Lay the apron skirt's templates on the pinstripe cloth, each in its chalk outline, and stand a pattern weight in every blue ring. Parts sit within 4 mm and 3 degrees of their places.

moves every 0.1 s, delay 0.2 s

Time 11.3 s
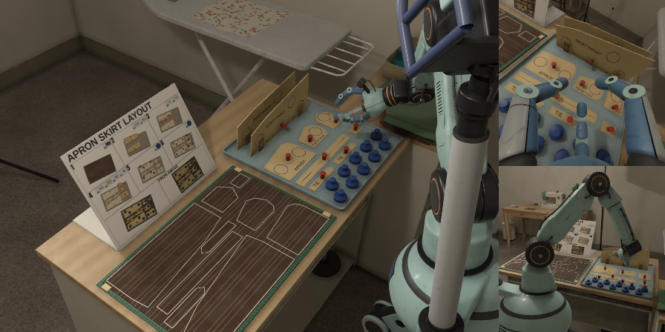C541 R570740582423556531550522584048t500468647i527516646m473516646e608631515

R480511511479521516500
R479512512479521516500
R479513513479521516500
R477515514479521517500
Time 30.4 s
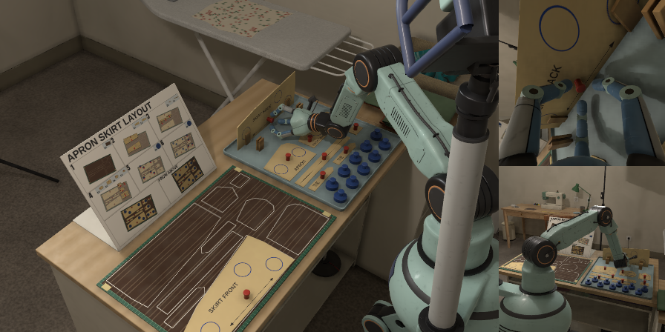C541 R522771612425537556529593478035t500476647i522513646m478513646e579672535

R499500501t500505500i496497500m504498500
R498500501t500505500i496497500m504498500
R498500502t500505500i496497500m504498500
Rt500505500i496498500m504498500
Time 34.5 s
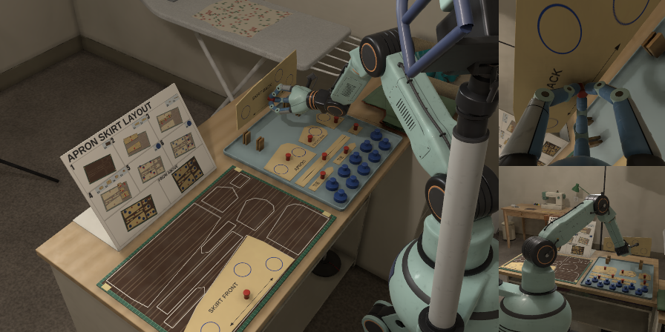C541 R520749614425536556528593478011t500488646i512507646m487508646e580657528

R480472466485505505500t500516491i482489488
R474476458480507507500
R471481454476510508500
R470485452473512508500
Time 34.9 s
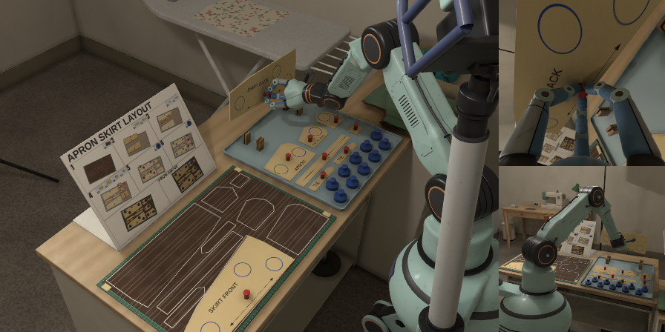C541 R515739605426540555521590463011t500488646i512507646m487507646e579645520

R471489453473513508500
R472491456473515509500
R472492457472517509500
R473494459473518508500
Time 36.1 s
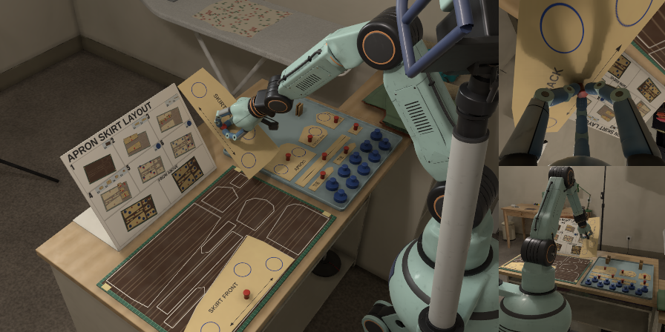C541 R480730550442571539442498419011t500488646i512507646m487507646e568626486

R474503460479525505500
R474504460480526505500
R474506459480527504500
R473507458481527503500
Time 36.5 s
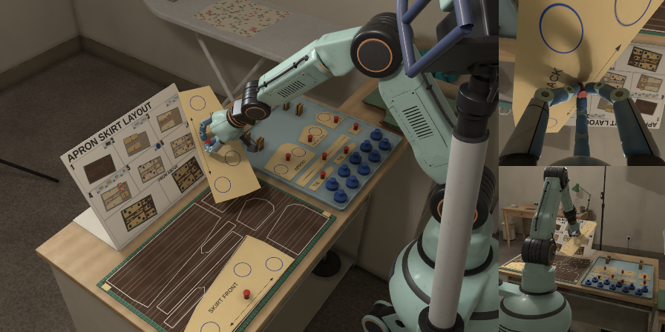C541 R469730533449579534419469450011t500488646i512507646m487507646e563627481

R471509457481527503500
R470512454482528503500
R470516454484527502500
R470522455486525501500
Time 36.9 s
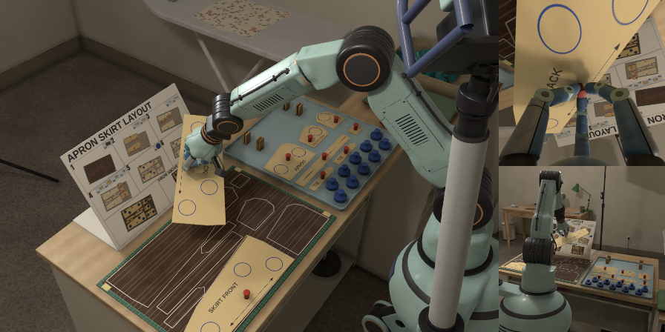C541 R459733516456585529410457491011t500488646i512507646m487507646e554631475

R472527458487522500500
R477531464490518499500
R482533472493514498500
R488534481495510498500
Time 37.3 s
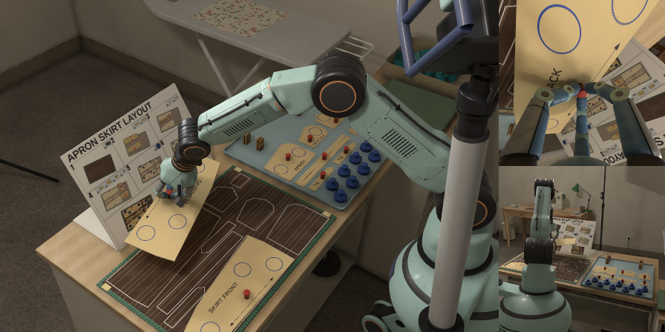C541 R445743494467591523418460540011t500488646i512507646m487507646e541643469

R492532489497506498500
R496526495
R499520498499500499500
R500513499
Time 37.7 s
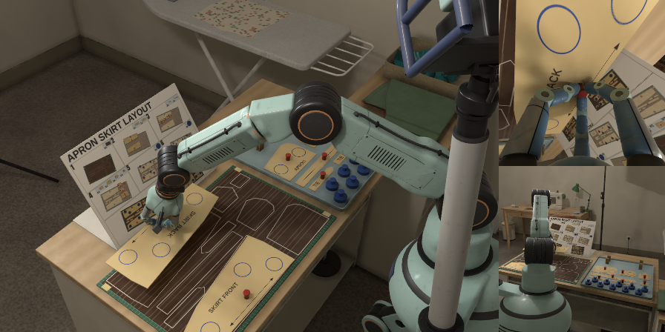C541 R439758485474594521424467556011t500488646i512507646m487507646e531657465

R500508500
R500504500
hold
hold
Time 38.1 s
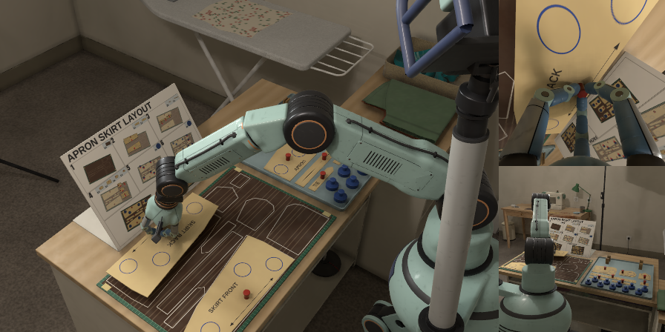C541 R439765484475595520424468557011t500488646i512507646m487507646e529661465

hold
hold
R501507498499501501500
R501514496498501501500
R500516497498501501500
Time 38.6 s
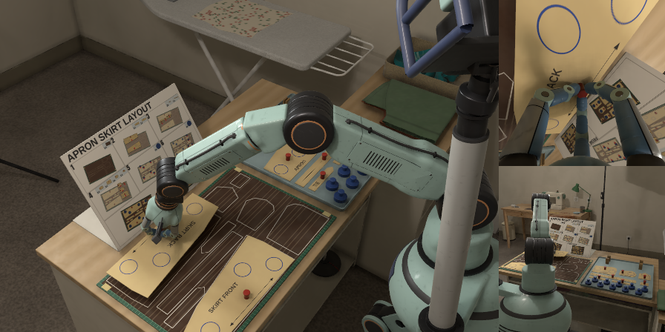C541 R439765484475595520424468557011t500488646i512507646m487507646e529661465

R500514499
R500510500
R500505500
hold
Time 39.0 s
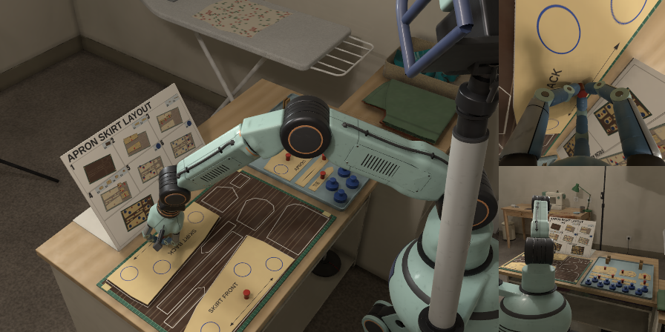C541 R439772483474595518425468559011t500488646i512506646m487507646e528664466

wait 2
Rt500508496i491494495m510494495
R500499500t500501500i499500500m501500500
R500498500t500498500i502501500m498501500
R500498500t500496500i503502500m497502500
R500498500t500488499i509505499m491505499
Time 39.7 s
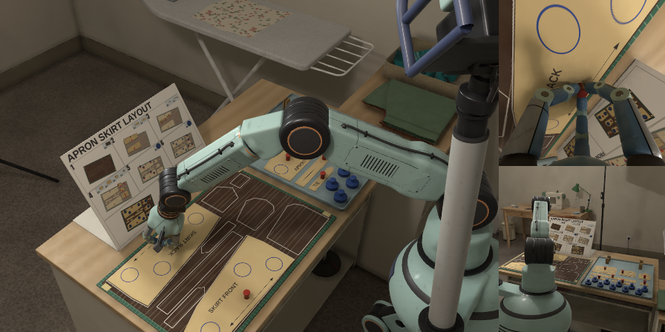C541 R439773483474595518425468559013t500487647i513507646m487508646e528665466

R500498500t500480499i516509500m484509500
R500495500t500484499i512507500m488506500
R501489500t500492500i507505501m493504501
R502481500
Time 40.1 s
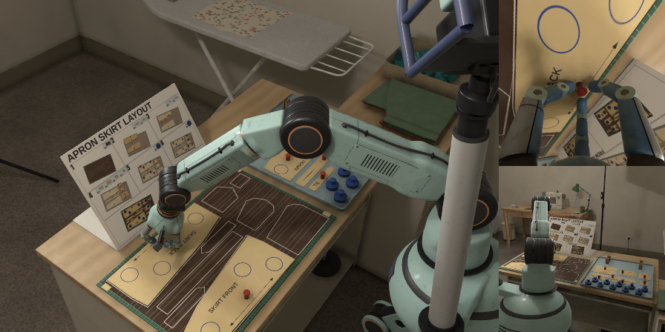C541 R439772483474595518425468559025t500480647i518510646m482511646e528664466

R505476502500501500500
R517476509499503499500
R530479517497506497500
R541483524496508496500
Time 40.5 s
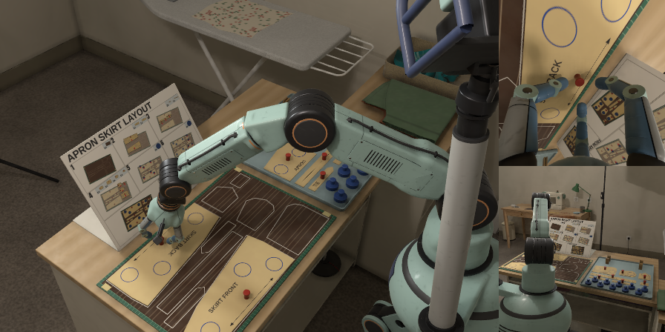C541 R440764483474595519426468559048t500468646i527516647m472516647e530659466

R547488527496510496500
R550491529496513496500
R551493530495515496500
R552494530494516496500
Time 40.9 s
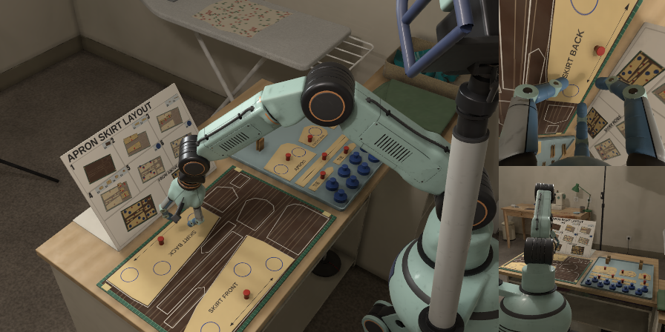C541 R456757493480597516432474568048t500468646i527516647m472516647e539646471

R552496530494517497500
R552497530494518497500
R552498530495519497500
R552498530495521498500
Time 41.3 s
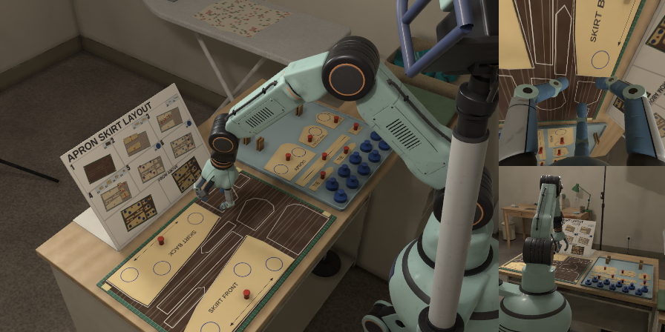C541 R479754506487598512449483584048t500468646i527516647m472516647e550636478

R551499529495521499500
R551500529496521499500
R550501529497521499500
R551502529497522499500
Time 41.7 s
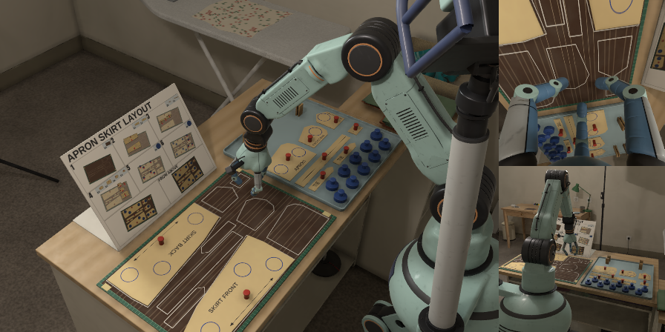C541 R502753519492599507477491597048t500468646i527516647m472516647e561629484

R551502530497522499500
R550504529498521499500
R548505528498521499500
R545506525498519498500
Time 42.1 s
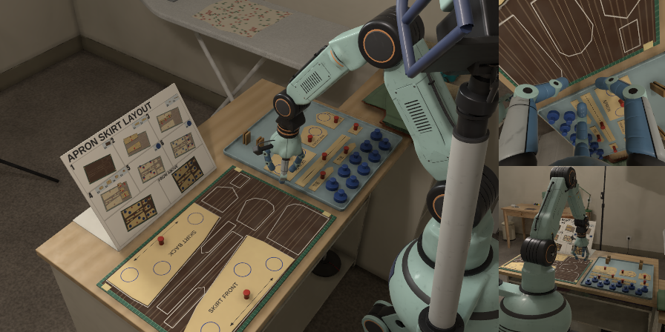C541 R525754532494600504510496599048t500468646i527516647m472516647e570626490

R541507523499516498500
R535509520499513498500
R528510516499510498500
R521512512499507498500
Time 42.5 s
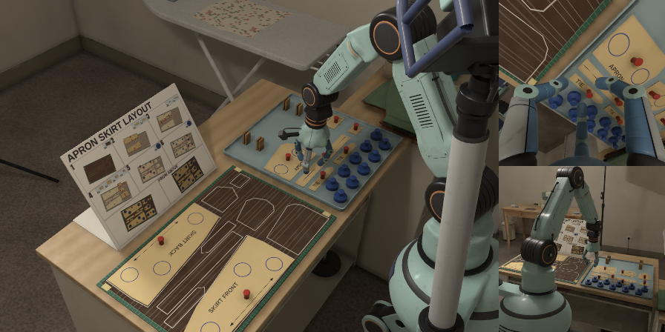C541 R543756542496600503535499594048t500468646i527516647m472516647e577626496

R514512508499505498500
R508510505499503498500
R503507502
hold
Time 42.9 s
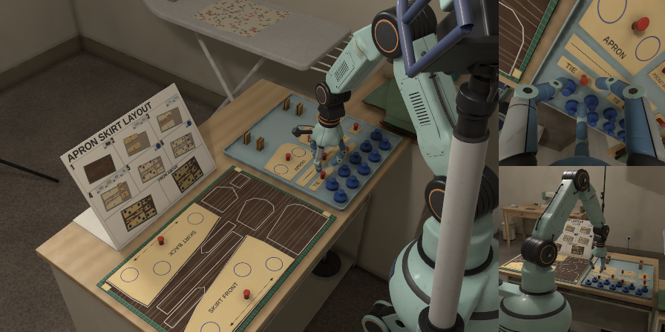C541 R555762549499600501549500587048t500468646i527516647m472516647e579629502

hold
hold
hold
hold
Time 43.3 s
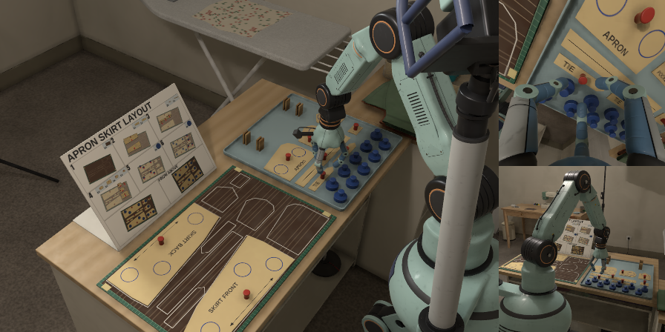C541 R556764550500600500549500587048t500468646i527516647m472516647e578630503

R500505501t500505500i496497500m505497500
R499511501
R499516501i496497500m505497500
R499517501t500505500i495497500m505497500
R499516501t500505500i495498500m505497500
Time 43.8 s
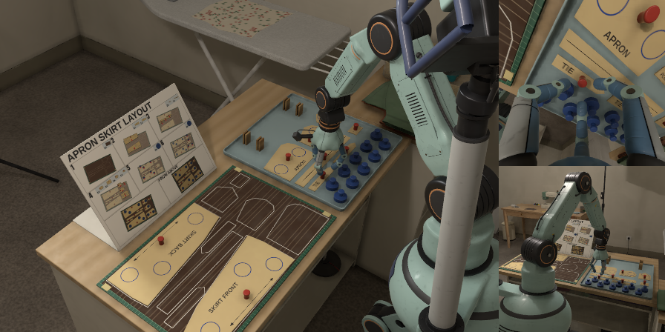C541 R555767550500600500549500587040t500472646i524514647m476514647e577631505

R500513500i495498500m505497500
R500509499t500505500i495497500m505497500
R500505500t500505500i496497500m505497500
R500502500i495497500m505497500
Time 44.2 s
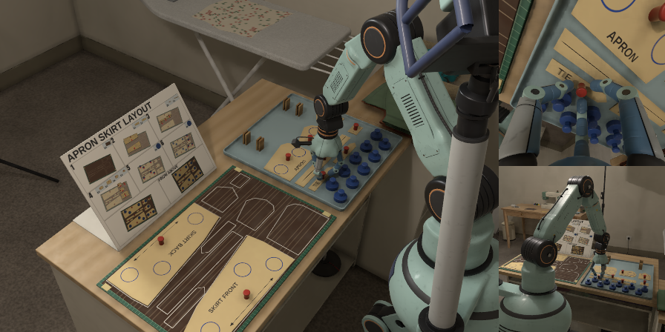C541 R555773550500600500549500587029t500477646i519512647m481511647e575636509

R500501500t500505500i495497500m505497500
Rt500505500i495497499m505497499
Ri495497499m505497499
Rt500505500i495497500m505497500
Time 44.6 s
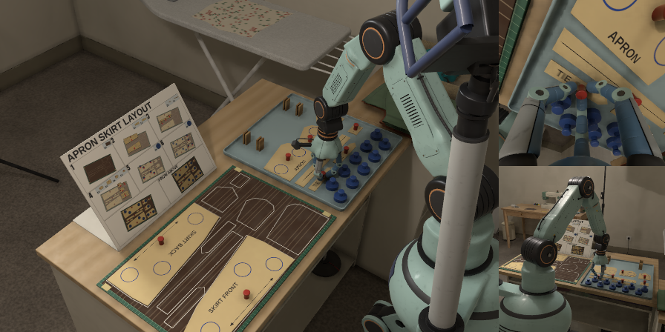C541 R555774550500600500549500587018t500482646i515509647m486508647e575637509

Rt500501499i499499499m502499499
Rt500505497i493496496m507496495
R500498500t500510494i487493491m513492491
R500496500t500513493i484491490m516491489
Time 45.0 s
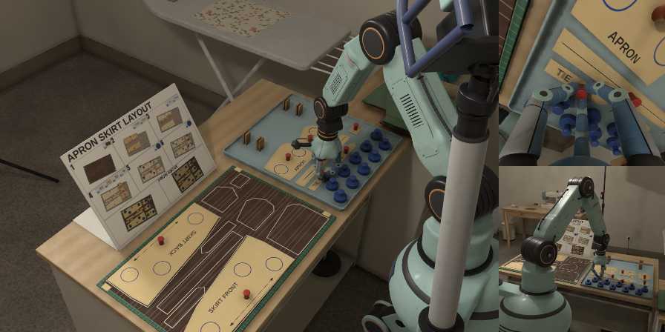C541 R555774550500600500549500587012t500486647i512507647m489507648e575637509

R500492500t500512494m515491491
R500488499i486492492
R498481497
R494477493
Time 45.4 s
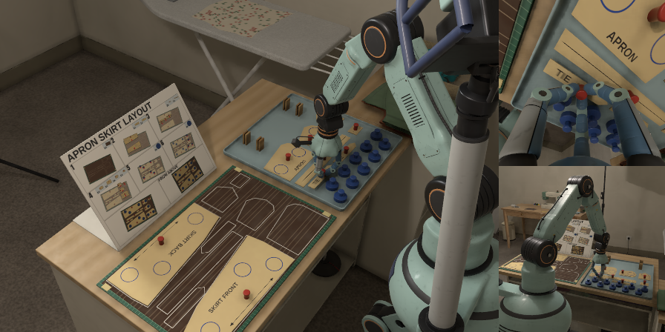C541 R555772550500600500549500587009t500487645i510506645m490506646e575635508

R485477482
R476481471
R468486462
R463488457
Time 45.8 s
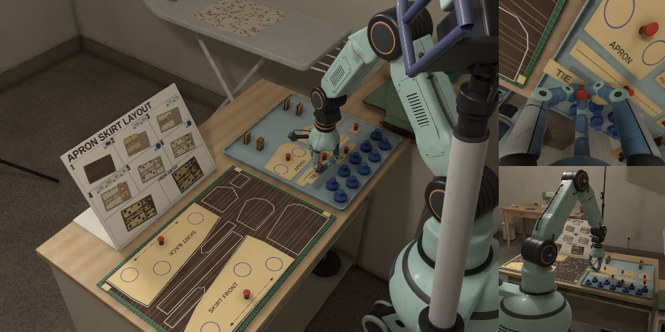C541 R551762544500600501549500587009t500487645i510506646m490506646e577629501

R462491455
R461494455
R462496454
R461496453
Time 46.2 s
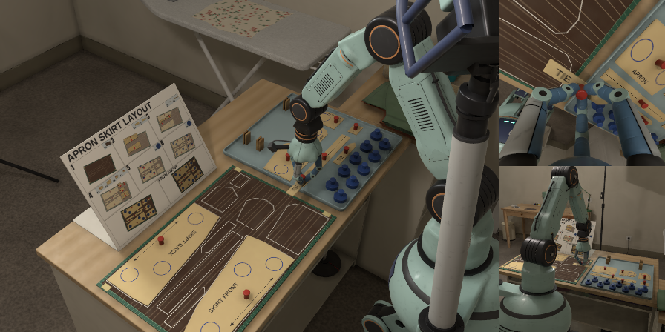C541 R535757526500600501549499587009t500487645i510506646m490506646e573625490

R461497455
R461498455
R461499454500500500500
R462500454
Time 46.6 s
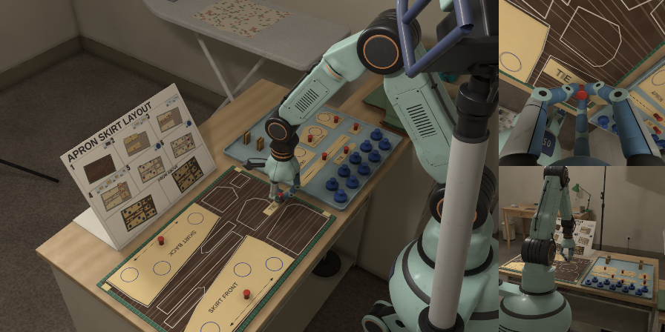C541 R517756505500600501549499587009t500487645i510506646m490506646e566624481

R461500454
R461501454
R461502455
R461502455
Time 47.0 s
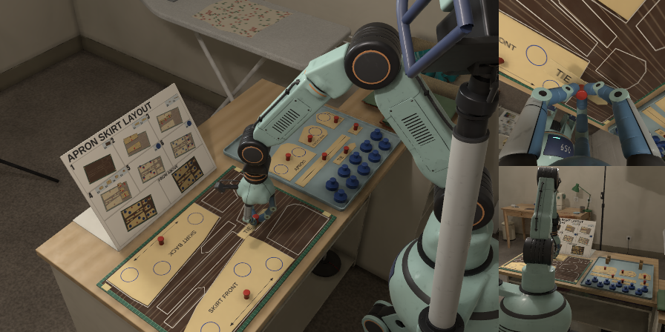C541 R500756484501600501549499587009t500487645i510506646m490506646e558627473

R461503454
R461504453
R461506454
R462507456
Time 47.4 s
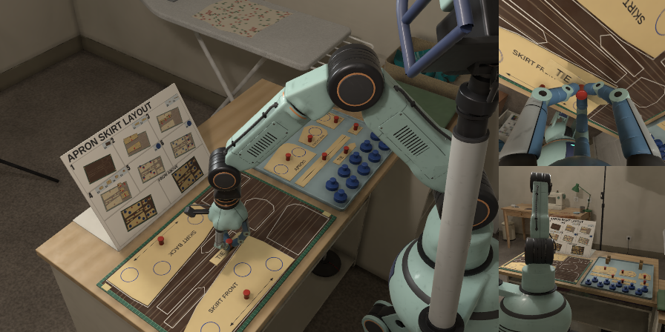C541 R483757464501600501549499587009t500487645i510506646m490506646e548634464

R465509459
R469510464
R474513469
R479515476
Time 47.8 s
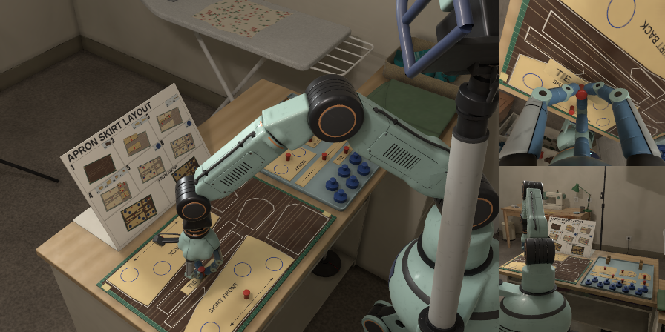C541 R467760445501600500549499587009t500487645i510506646m490506646e538644454

R487517485
R493517493
R498513498
R500509500
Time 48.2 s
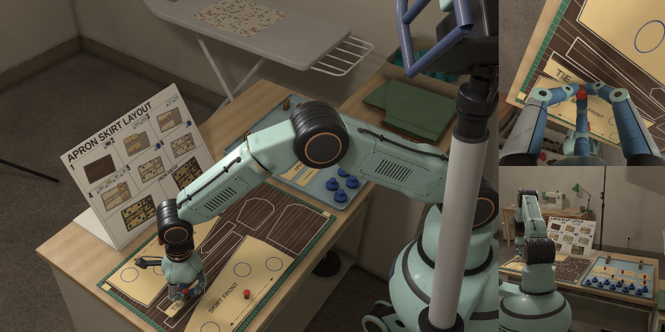C541 R460767435501600500549499587009t500487645i510506646m490506646e531655448

R500504500
hold
hold
Rt500511495i486491491m514491491
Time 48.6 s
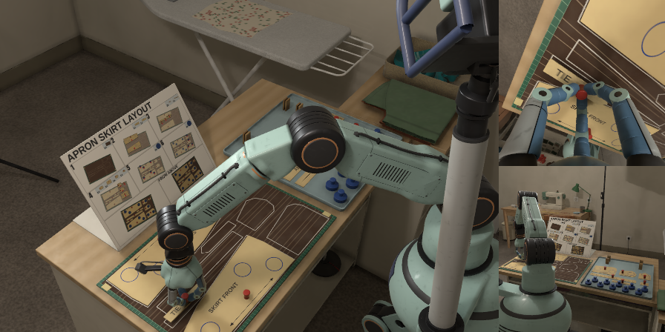C541 R459770435500600500549500587009t500487645i510506646m490506646e530658448

hold
hold
R500504500
R501508500500499500500
R501509500
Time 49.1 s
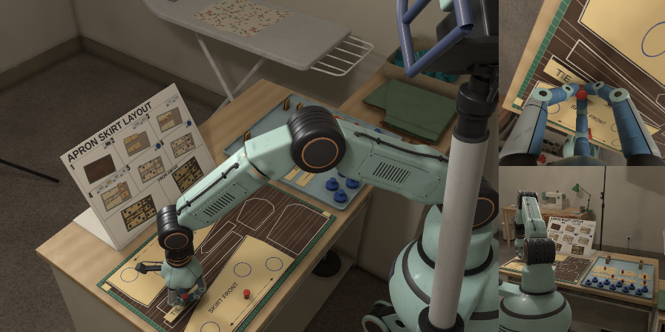C541 R459770435500600500549500587009t500487646i511506645m490506646e530658448

R500507499
R500505500
R500503500
hold
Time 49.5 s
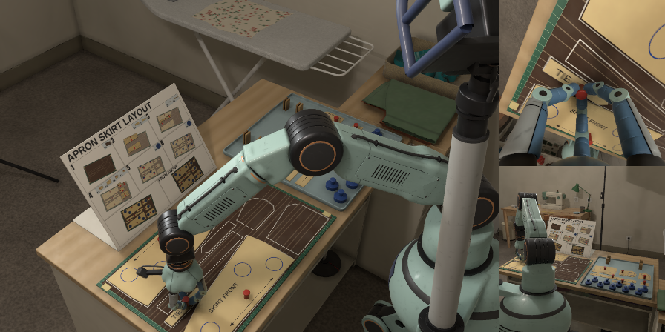C541 R459774435500600500548500587009t500487646i511506645m490506646e529660447

hold
Rt500506497i493495496m507495496
R500501500t500499500i499500500m501500500
Rt500498500i502501500m498501500
R500500500t500496500i504502500m496502500
R500499500t500490500i510506500m490506500
R500497500t500481500i517510500m483510500
R500492500t500486501i514508501m486508501
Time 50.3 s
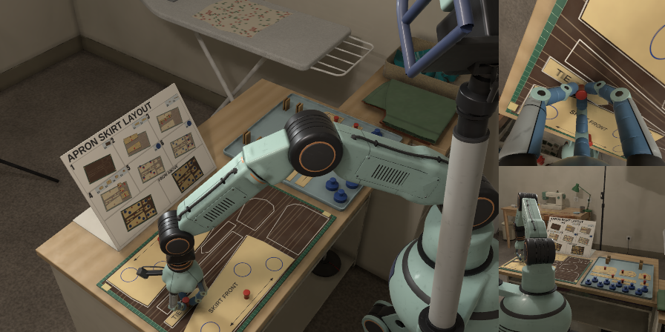C541 R459774435500600500548500587013t500484646i513507646m488507646e529660447

R500488500i508505501
R501481501
R504475504500501500500
R513474515500504500500
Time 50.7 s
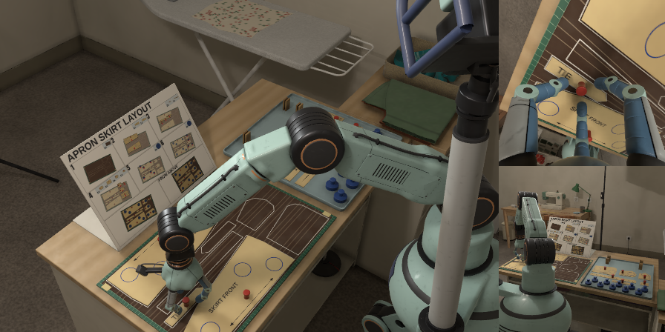C541 R459771435500600500548500587047t500468647i527515646m473515647e530658447

R523478527500506500500
R530481536500509500500
R535485542500512499500
R537488544500514499500
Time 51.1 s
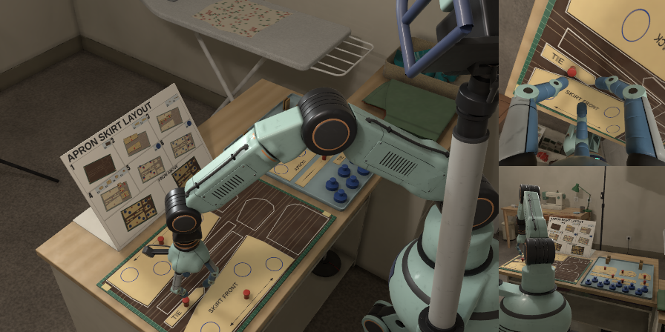C541 R465761441499600500553500585048t500468647i527516647m472516647e536647451

R538491545500516499500
R538493546500518499500
R538494546500519499500
R537495545501520499500
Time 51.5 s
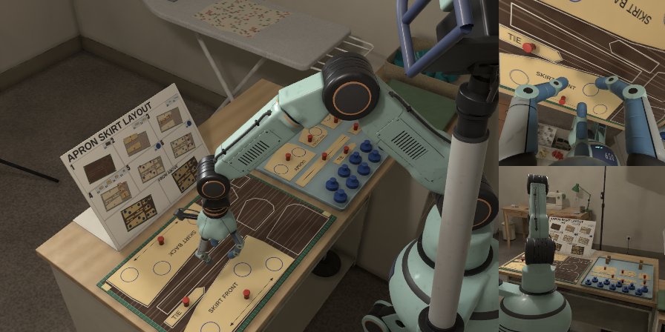C541 R481755460499600499569501572048t500468647i527516647m472516647e547635461

R538496546501521499500
R538497545500522499500
R538497546500523499500
R537497546501523499500
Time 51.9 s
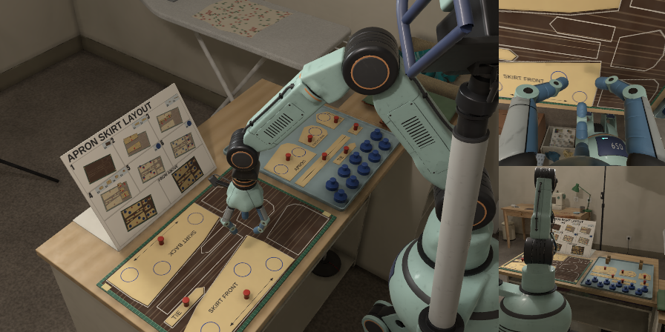C541 R495753478500600499586501551048t500468647i527516647m472516647e557627470

R536498545501523499500
R538498547501524499500
R537499546501523500500
R537500546501523500500
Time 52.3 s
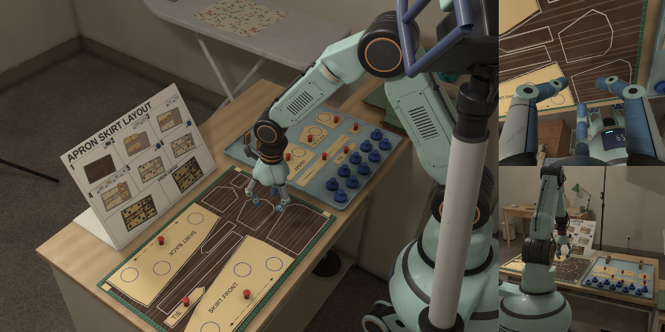C541 R514752501500600499599500514048t500468647i527516647m472516647e566623478

R537500546500523499500
R536500545500522499500
R536500546501522499500
R537501547501521499500
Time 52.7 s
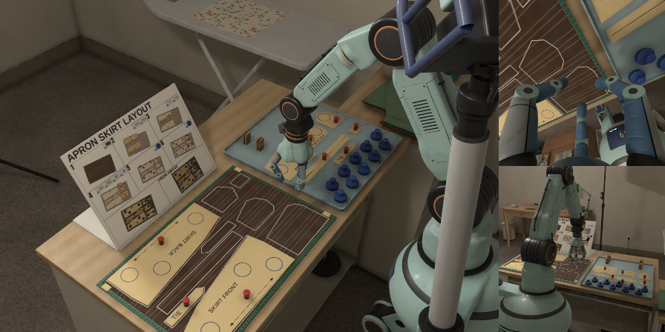C541 R531751522499600499598500478048t500468647i527516647m472516647e573622485

R537502546501520499500
R537503546501519499500
R537504547501518499500
R536506546501515499500
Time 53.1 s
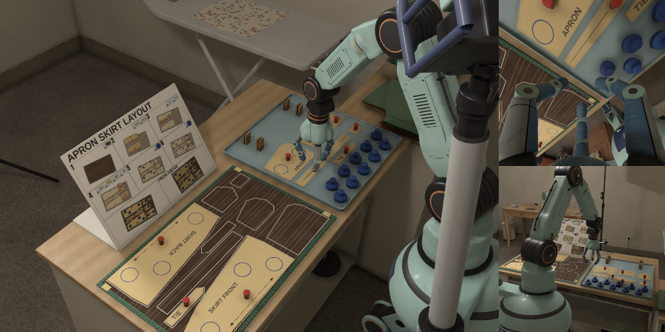C541 R547752542499600499586500449048t500468647i527516647m472516647e579624494

R535507544501513499500
R532508540501511500500
R530509537501509500500
R525511532500507499500
